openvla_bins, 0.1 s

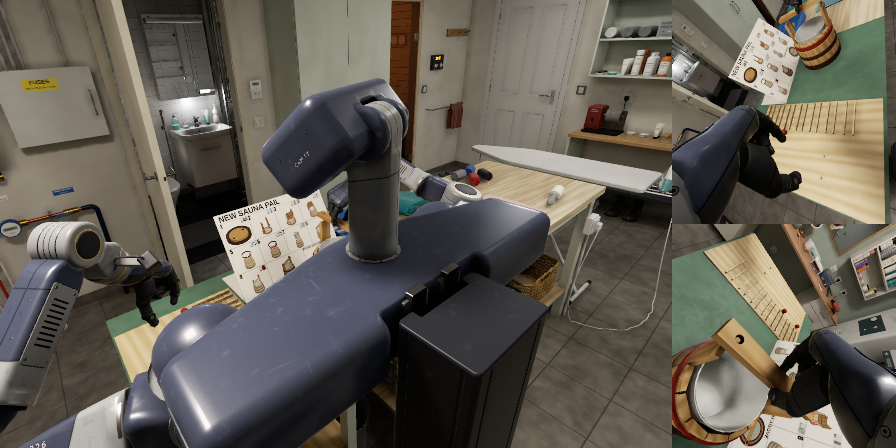R 11 -10 1158, -16 75 64, -77 31 -56, 14, tips 16 26 124, 15 65 126, 7 44 66, -10 42 59, -21 41 53. L -330 163 709, 5 89 45, -21 45 -87, 29, tips 15 -16 124, 15 -77 125, 7 -44 74, -10 -40 66, -21 -39 59. Base. Camera 1645, -4 -89 -45

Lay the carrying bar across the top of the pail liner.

128 132 130 128 128 128 0 127 127 128 128 128 128 128 128 128 128 128 128 128 128 129 128 128 128 128 128 128 78 128 128 128 128 128 128 128 128 128 128 128 128 128 128 128 128 128 128
